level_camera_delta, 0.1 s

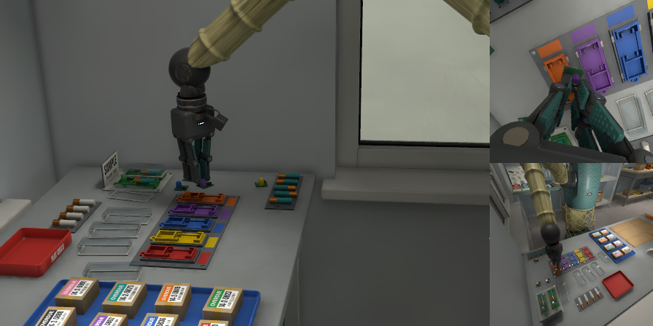R -128 577 1495, 0 100 0, -77 0 -64, 12. Base. Camera 655, -1 35 94, 100 4 0

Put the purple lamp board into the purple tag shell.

R484501486500550500488 B500500500
